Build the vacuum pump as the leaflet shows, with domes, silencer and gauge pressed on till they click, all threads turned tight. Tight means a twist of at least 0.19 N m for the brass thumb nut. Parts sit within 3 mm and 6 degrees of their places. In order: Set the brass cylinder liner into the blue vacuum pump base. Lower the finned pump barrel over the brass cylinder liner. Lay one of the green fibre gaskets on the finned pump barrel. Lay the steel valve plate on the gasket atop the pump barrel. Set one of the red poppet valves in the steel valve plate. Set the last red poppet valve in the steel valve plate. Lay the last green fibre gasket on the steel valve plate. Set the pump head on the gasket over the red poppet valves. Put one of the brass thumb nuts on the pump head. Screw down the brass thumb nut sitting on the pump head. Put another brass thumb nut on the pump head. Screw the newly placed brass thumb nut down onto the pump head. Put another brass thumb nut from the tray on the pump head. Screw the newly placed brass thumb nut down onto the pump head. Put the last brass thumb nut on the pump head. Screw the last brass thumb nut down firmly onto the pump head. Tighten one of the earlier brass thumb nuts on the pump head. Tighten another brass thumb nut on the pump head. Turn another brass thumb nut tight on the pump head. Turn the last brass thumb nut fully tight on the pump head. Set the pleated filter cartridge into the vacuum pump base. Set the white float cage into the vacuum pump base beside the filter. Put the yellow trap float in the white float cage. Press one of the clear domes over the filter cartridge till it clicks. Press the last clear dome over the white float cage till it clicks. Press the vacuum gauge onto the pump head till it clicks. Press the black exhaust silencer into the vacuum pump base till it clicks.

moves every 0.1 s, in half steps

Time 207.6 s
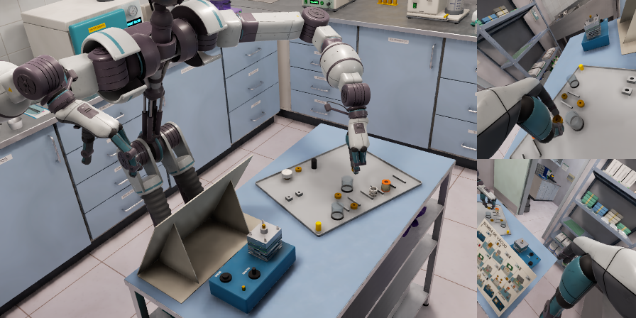C532 R407651497500600500593500463119t521486652i530630654m506630655e283632548 L577743611500600500495500600007t522460653i524421654m509445579e559656744

L432474415e522510441
L430478417e520514435
L430476417498500500500e519516431
L430476415e519514427
L430478415e517514421
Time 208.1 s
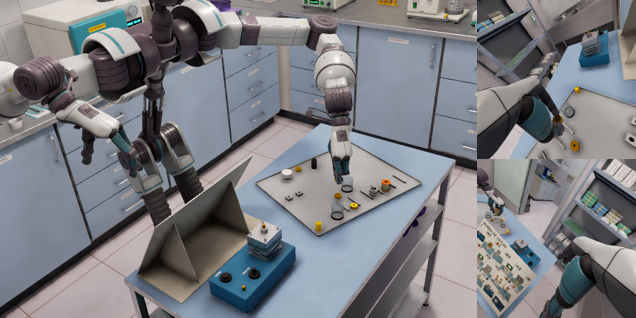C532 R407651497500600500593500463119t521486652i530630654m506630655e283633547 L558736588500600500495500600007t522460653i524421654m509445579e565659726

L428476415e514514417
L430476415e512514413
L430480417e508514408
L430478417498502498500e504512406
L430474415498502498500e501508404
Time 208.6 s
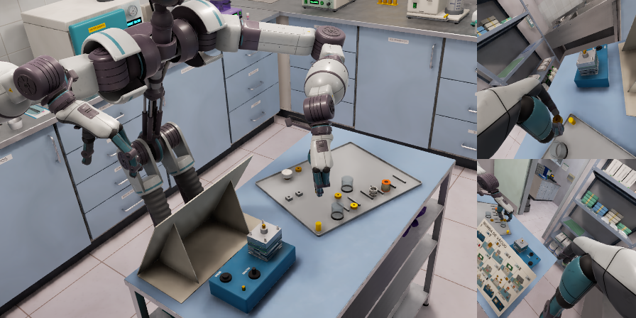C532 R407651497500600500593500463119t521486652i530630654m506630655e283633547 L539730565501600499496501600007t522460653i524421654m509445579e568662702

L430478417e497510400
L430478417e493508399
L430478417e489506399
L430476415e483502397
L430476417e477502398
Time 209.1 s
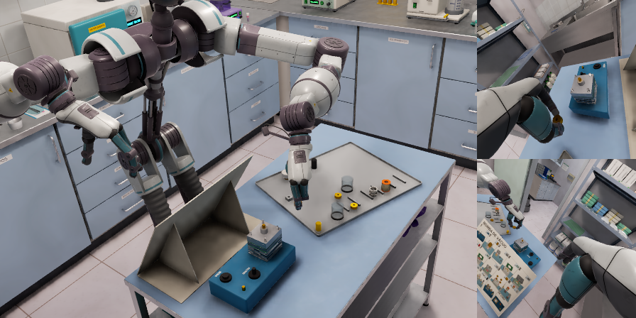C532 R407651497500600500593500463119t521486652i530630654m506630655e283633547 L520724542501600499496501600007t522460653i524421654m509445579e566664674

L431478419e475500402
L435486425e472502408
L452498445e477506432
L470506464498500498500
L487510485
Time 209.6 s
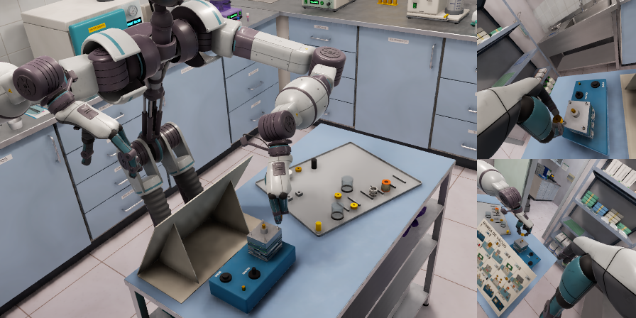C532 R407651497500600500593500463119t521486652i530630654m506630655e283633547 L505722525501600500496501600007t522460653i524421654m509445579e559665654

L498508498
L502504502
L500504500
hold
hold
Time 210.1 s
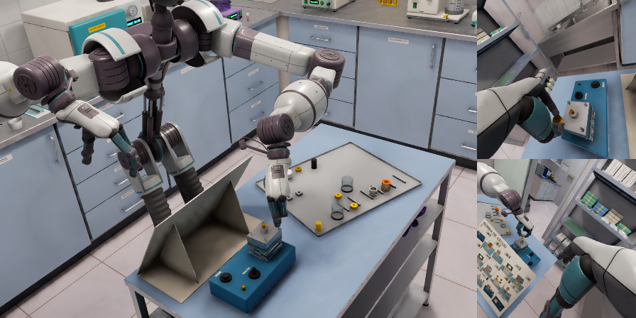C532 R407651497500600500593500463119t521486652i530630654m506630655e283633547 L505723524501600499496501600007t522460653i524421654m509445579e559666653

hold
hold
L500500502
L500504502
L500508502
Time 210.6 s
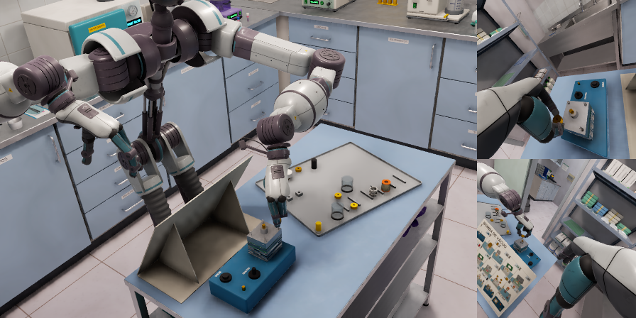C532 R407651497500600500593500463119t521486652i530630654m506630655e283633547 L505724525501600499496501600007t522460653i524421654m509445579e559666653

L500510500
L500510500
L500508500
L500508500
L500508500
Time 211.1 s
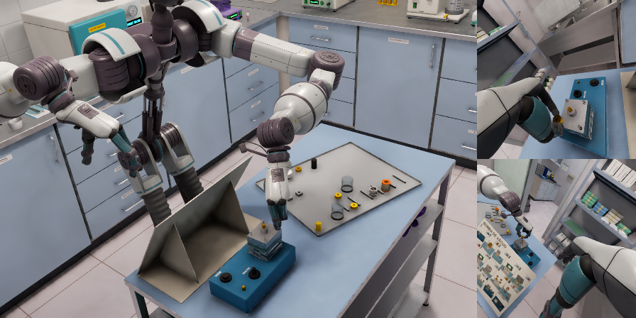C532 R407651497500600500593500463119t521486652i530630654m506630655e283633547 L505726525501600499496501600006t522460653i524421654m509445579e558668653

L500510500
L500510500
L500510500
hold
hold
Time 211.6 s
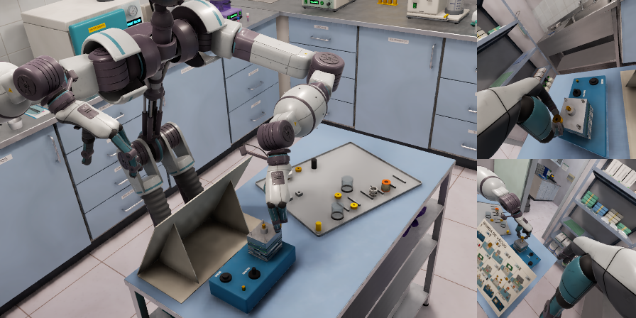C532 R407651497500600500593500463119t521486652i530630654m506630655e283633547 L505728524501600499496501600006t522460653i523421654m509445579e558669653

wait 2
L500502500502500500500t501497499i501504499
Lt500501500i500501500
L500500502i500499500
hold
Lt500501500i500499500
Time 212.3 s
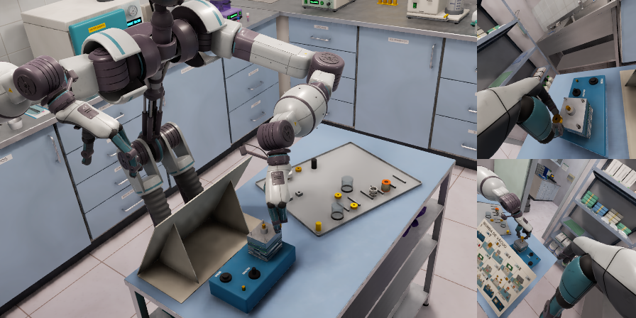C532 R407651497500600500593500463119t521486652i530630654m506630655e283633547 L505728525501600500496500600009t522461653i523419655m509445579e558669653

L504500498t500502500
L521502485500500502500
L538502479502500504500e500492496
L530502506m500500501e509490517
L513500537i500501500
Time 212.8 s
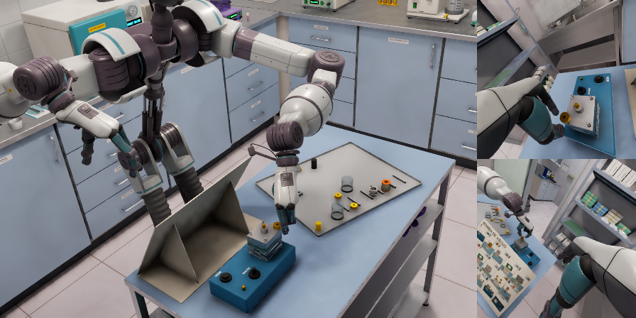C532 R407651497501600500593500463119t521486652i530630654m506630655e283633548 L510729524500600501496499600011t522463653i523418655m509445580e559668654

L502502536t500501500m500501507
Lt500502500i499500500m500500507
Lm500501505
Li500499500m500500503
Lt500501500m500500503
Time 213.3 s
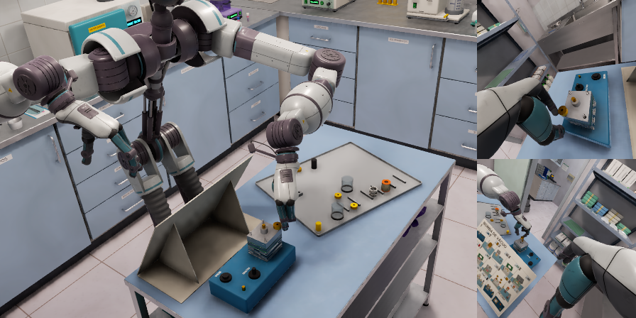C532 R407651497501600500593500463119t521486652i530630654m506630655e283633548 L510729527500600500496500600012t522465653i523418655m509446587e560668658

hold
L490498497t500498500i500503500m499500505
L470498492i500503499
L457500491t500500501i500501500
L448502494t500501500i501503499
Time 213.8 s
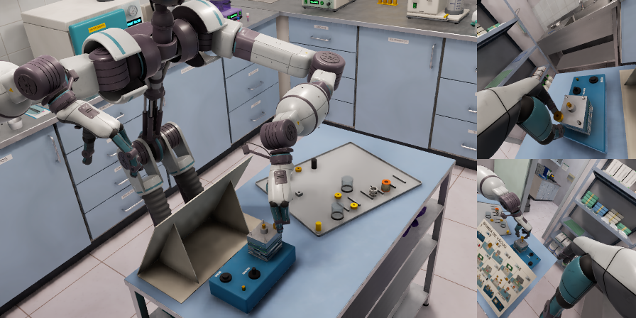C532 R407651497500600500593500463119t521486652i530630654m506630655e283633547 L505729526500600500495500600014t522464653i522414656m508446593e559669655

L459502491t500497499i501509498m500500499
L478498476t501493498i502513497m501500496
L504498474t500492498i501510498e493492479
L527500486m500500496e502490500
L542502495t499506501i499494502m500500504e509492515
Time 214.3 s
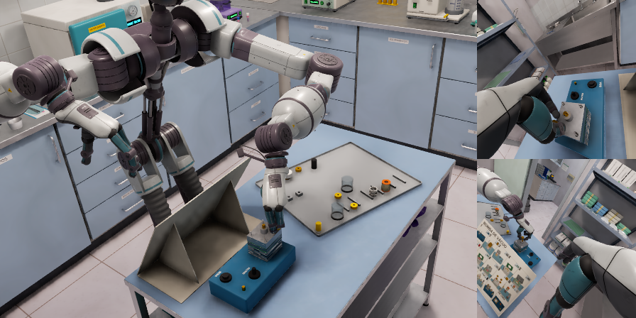C532 R407651497501600500593500463119t521486652i530630654m506630655e283633548 L503728522499600501496499600004t528462652i524429653m509446588e556669650

L555502494t495502501i499494502m500500504
L550502505t493495499i500498500m500500502
L528500532t496486497i501506498m500500496
L497502538t499497500i500498501m500500501
L471500516
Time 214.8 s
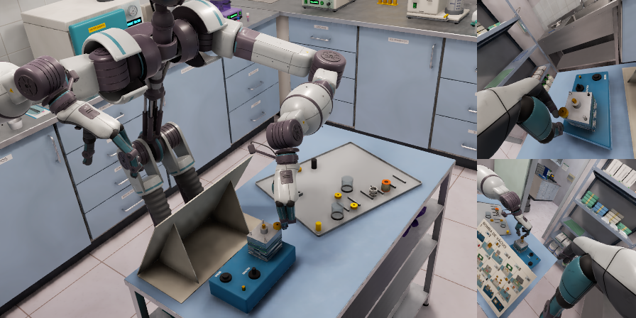C532 R408651497500600500593500463119t521486652i530630654m506630655e283633547 L510729527500600500496500600004t522460653i524424654m509446591e560668657

L454498497
L444502494i500499500e490502475
L455504489i501506499
L478500474i501508498
L504500474
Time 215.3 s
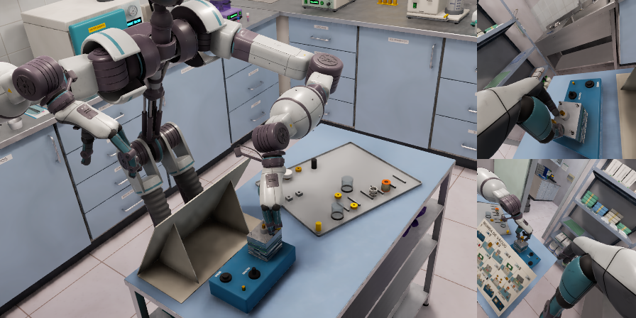C532 R407651497501600500593500463119t521486652i530630654m506630655e283633547 L500729522500600500496500600008t521463653i523421655m509446593e557669651

L529500488i500501500
L542500497
L551500493t497498499
L544500505t495494498
L524500532t496492498e517494537
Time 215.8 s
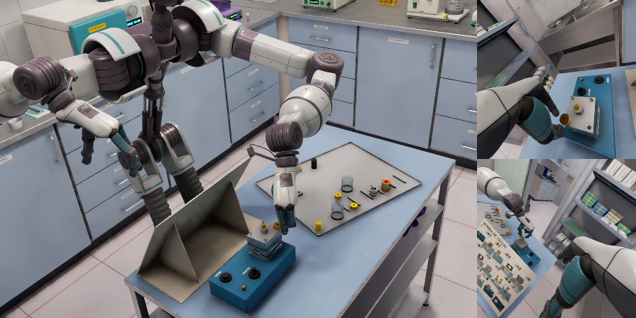C532 R407651497501600500593500463119t521486652i530630654m506630655e283633548 L510729523500600501496499600009t521463653i523421655m509446593e558669653

L495502538t499497499e514496533
L471498516t501500500e500502502
L454496497e491504481
L446500494e490508477
L457502489i501508498e490506475
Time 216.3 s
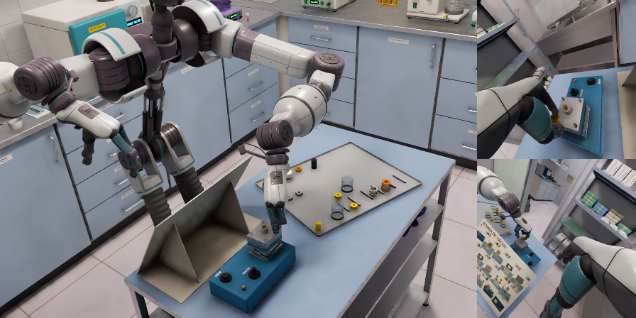C532 R407651497500600500593500463119t521486652i530630654m506630655e283633547 L502729526500600500496500600010t521462653i523417656m509446593e558669654

L478502474i501509498e486502471
L504498472e491498479
L529498486i500501500e502494500
L542504497i500498500e509496515
L551500493t497498500e509492517
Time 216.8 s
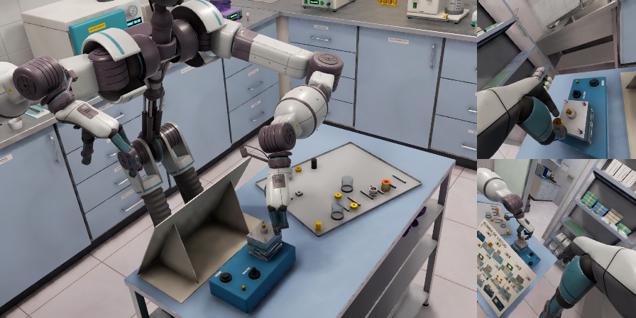C532 R407651497501600500593500463119t521486652i530630654m506630655e283633547 L506729522499600501496499600015t525469654i524422654m509446593e557669651

L544500505t495494499
L524500532t496491499
L495500538t499496499
L471498516t501500500
L456498497
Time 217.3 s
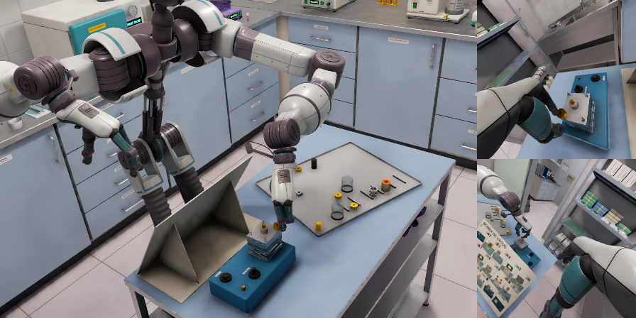C532 R407651497500600500593500463119t521486652i530630654m506630655e283633547 L508728527500600500495500600010t521462653i523416655m509446593e559669657

L448502494
L457502489i501508499
L478500474i501509499e488496469
L504498472
L527500488i500500501
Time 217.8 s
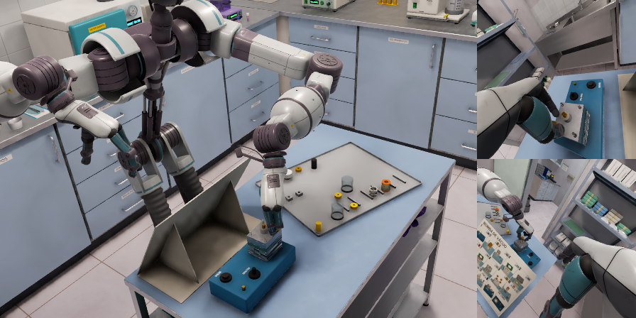C532 R407651497501600500593500463119t521486652i530630654m506630655e283633548 L502728522500600501496499600009t523464654i524423655m509446593e556669650

L542502497i500498500
L553500494
L546500505t495494499
L522502532t496491498
L495502538t499496499e514498533
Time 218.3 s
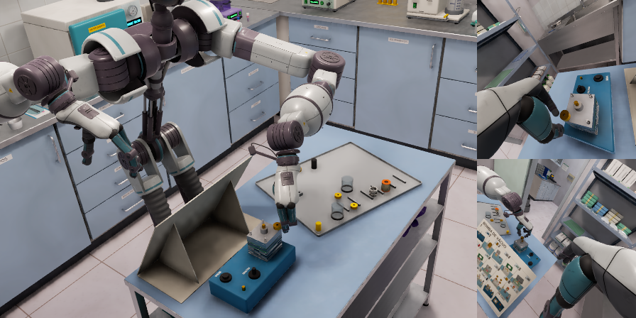C532 R407651497500600500593500463119t521486652i530630654m506630655e283633548 L510729526499600500496500600008t521462653i524421655m509446593e559669655

L471498516t500500499e502498504
L456498497t501501500e491502481
L446500494e490508477
L457502491i501508499e490506475
L478500474i501509499e488502471
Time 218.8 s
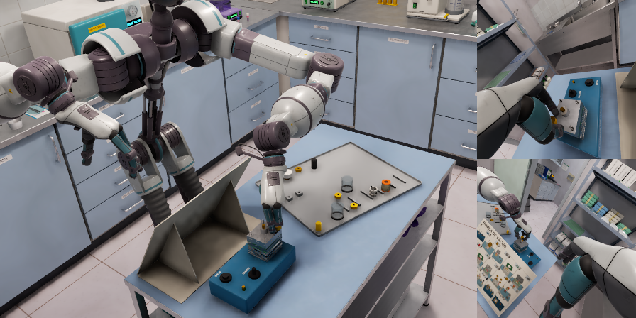C532 R407651497500600500593500463119t521486652i530630654m506630655e283633547 L501729524500600500496500600009t521463653i523421655m509446593e558669653

L506498472e492496477
L527500486i500501500
L542502497i500498500
L551500493t497498500
L546500505t495494499
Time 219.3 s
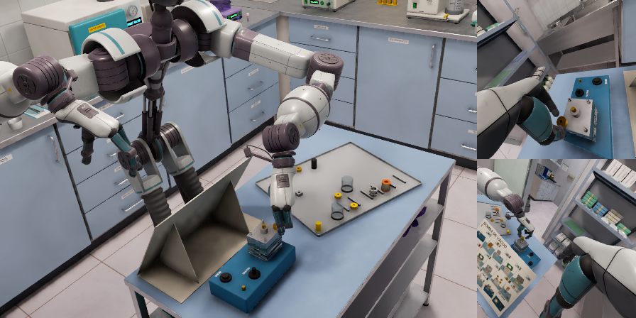C532 R407651497501600500593500463119t521486652i530630654m506630655e283633547 L509728522500600501496499600013t522468654i524422655m509446593e557668652

L524500532t496492498
L495502538t499496499
L469500516t501500500e500500504
L456498497e491500481
L448500494e490504477
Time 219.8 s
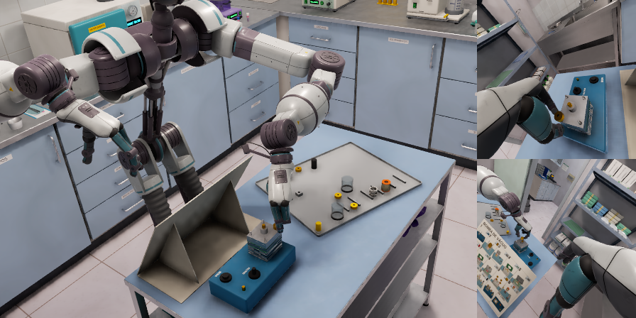C532 R407651497500600500593500463119t521486652i530630654m506630655e283632548 L505728526500600500495500600012t521462653i522414656m509446593e559668655

L457504491i501508499e490506475
L478500474i501509498
L504498472i501504499
L527500486i500499500
L542500497
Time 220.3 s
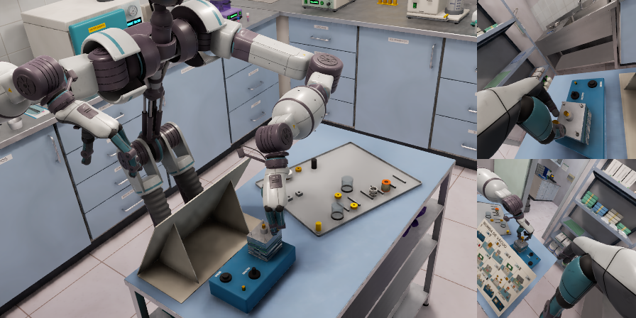C532 R407651497501600500593500463119t521486652i530630654m506630655e283633548 L503729522500600501496499600011t525466654i524422654m509446593e556669650

L550500495t497498500
L544500505t495494499
L524502532t496492498e517494537
L507502541
L500498524t500499500
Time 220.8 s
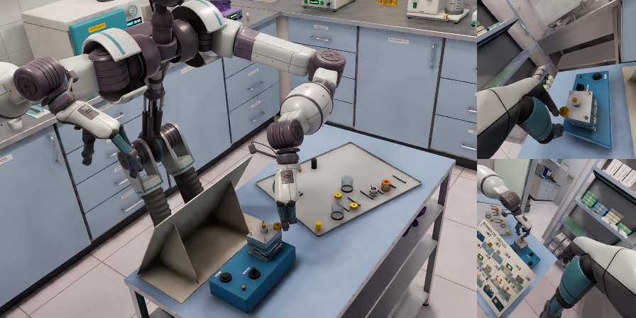C532 R407651497500600500593500463119t521486652i530630654m506630655e283633547 L511729527500600500496500600007t520461653i523421655m509446593e560668657

Lt501501500
hold
Lt501501500
hold
L496500500
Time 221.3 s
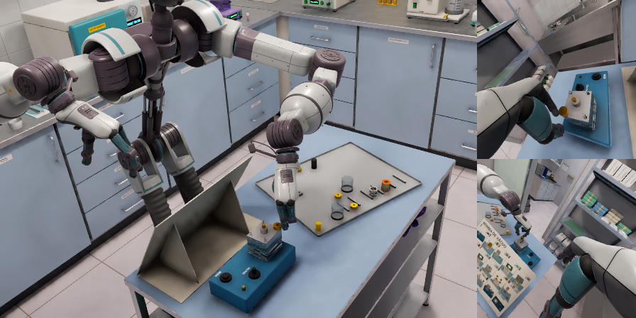C532 R407651497500600500593500463119t521486652i530630654m506630655e283633547 L510729527500600500496500600008t521462653i523421655m509446593e560668658

L480500497
L462500491
L451500491
L448502494i501505499
L465500484i501508499
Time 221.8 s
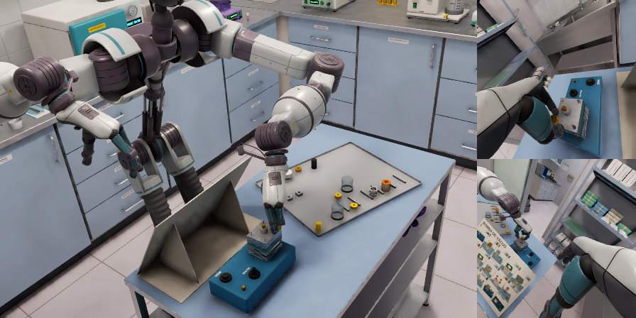C532 R407651497500600500593500463119t521486652i530630654m506630655e283633547 L501729525500600500496500600009t521463653i523419655m509446593e558670653

L488498471i501507499
L517498479i500501500e497490490
L538502495e507488511
L548502497
L550502497t495496499i500499500
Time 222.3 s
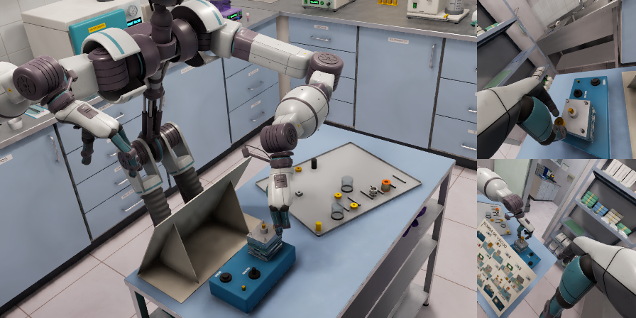C532 R407651497501600500593500463119t521486652i530630654m506630655e283633548 L507729522500600501496499600015t524469654i523422655m509446593e557668651

L535498516t494492499
L509500539t497493499
L482502529t500499500
L464500506
L452500495
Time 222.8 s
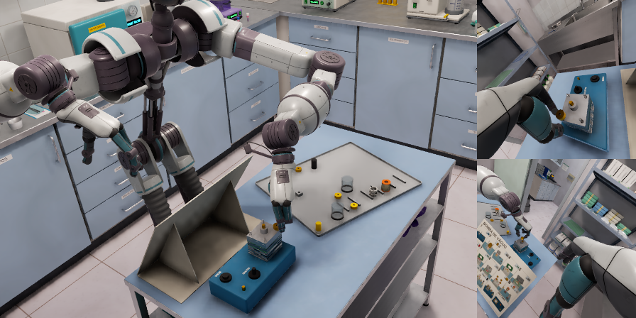C532 R407651497500600500593500463119t521486652i530630654m506630655e283633547 L506728526500600500495500600011t521462653i522415656m509446593e559669656

L448502494e492502477
L465500484i501509499e490498473
L488498471i501508499e488496471
L518498477i500502500e497496488
L537502492i500499500e505496508
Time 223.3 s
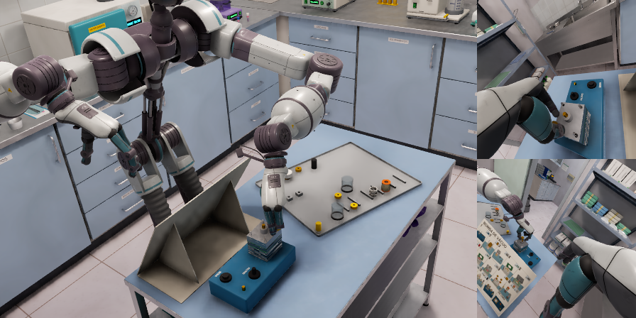C532 R407651497500600500593500463119t521486652i530630654m506630655e283633548 L502729522500600501496499600009t524464654i524423655m509446593e556669650

L548502497e509494517
L550498495498500500500e509492517
L535502518t495492498e514496529
L509502541t498493498
L482498529t500499500
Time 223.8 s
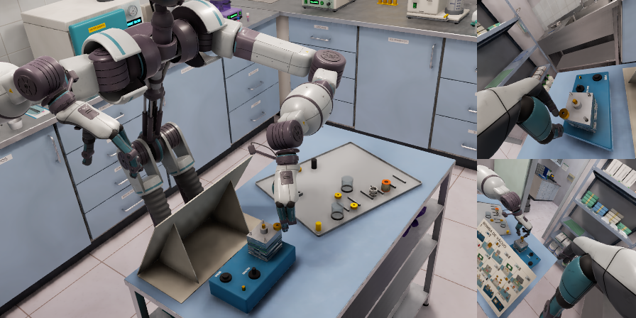C532 R407651497500600500593500463119t521486652i530630654m506630655e283633547 L510729527500600500496500600007t520461653i523422655m509446593e560668657

L462498503
L450500493
L448502492
L467500484i501509498
L490498471i501507499
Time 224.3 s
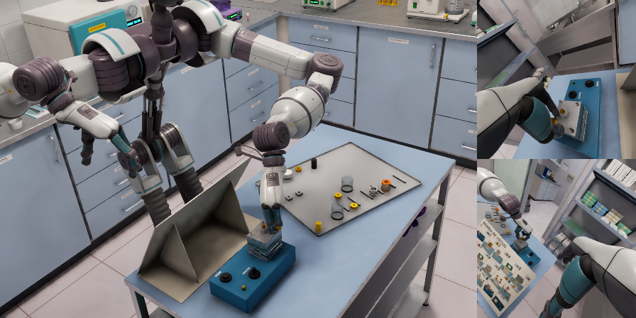C532 R407651497501600500593500463119t521486652i530630654m506630655e283633547 L500728523500600500496500600008t521463653i523422655m509446593e557670652

L517500479i500501500
L537502492
L546502495i500498500e509488515
L550500495
L535500518t496492498
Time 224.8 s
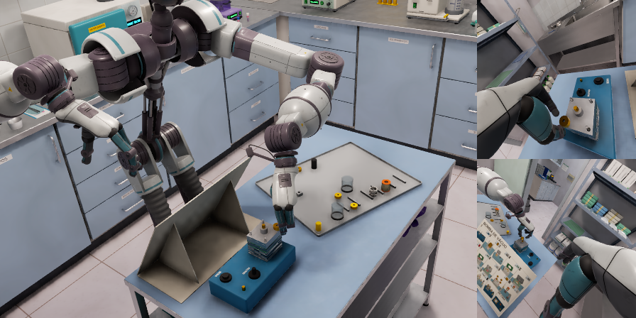C532 R407651497501600500593500463119t521486652i530630654m506630655e283633548 L510728522500600500496500600011t521465654i524421655m509446593e558668652

L509502541t498493498
L482500529t500498499
L464498504t501500500
L450500493
L448502494t501501501i501505500
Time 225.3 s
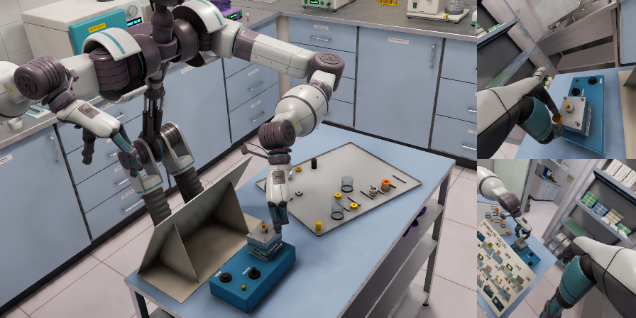C532 R407651497500600500593500463119t521486652i530630654m506630655e283633548 L503729526499600500496500600011t521462653i523415656m509446593e558670655

L467502484i501509499
L490498471t500501500i501507499e488492469
L517498479i500502499
L537500492i500499500
L546504497
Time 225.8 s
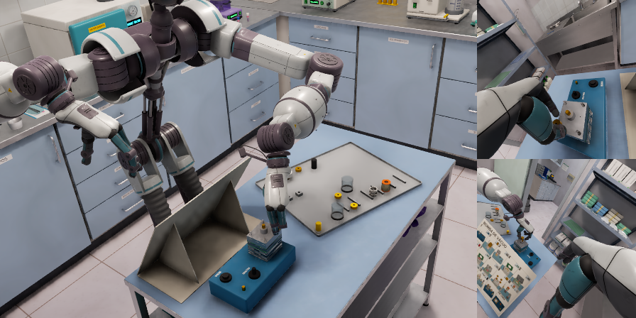C532 R407651497501600500593500463119t521486652i530630654m506630655e283632548 L505729522499600500496500600013t525468654i524423655m509446593e557669651

L550502495t496496499
L535500516t495492499i500499500
L509502541t497493499
L482502531t500498500
L462498505t501501500e497500488
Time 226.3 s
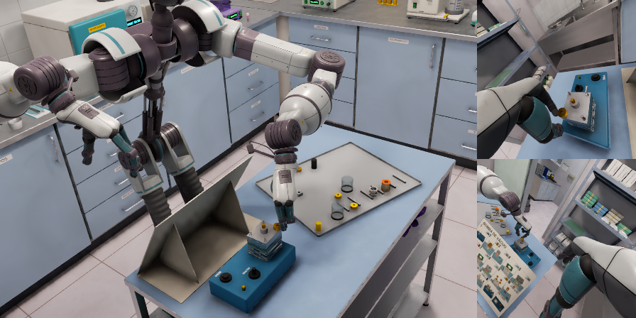C532 R407651497500600500593500463119t521486652i530630654m506630655e283632547 L509729527500600500496500600009t520461653i523418655m509446593e559669658

L450498493
L448500492i501506499
L467500482i501509498
L490500471i501508499
L517500479i500501500
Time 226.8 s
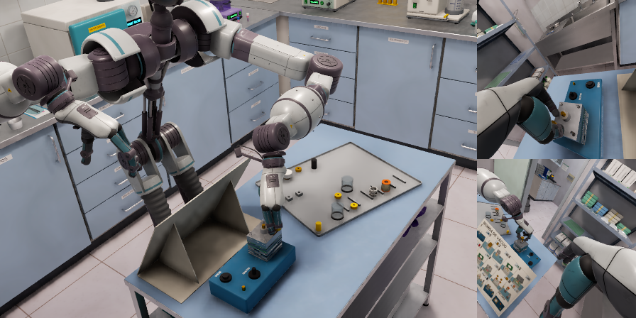C532 R407651497501600500593500463119t521486652i530630654m506630655e283633547 L501729522500600500496500600008t521463653i524423654m509446593e556670650

L537500492
L546500495i500498500
L550500497t495496499e509488515
L535500518t495492498e514490529
L509500539t498493499e515496539
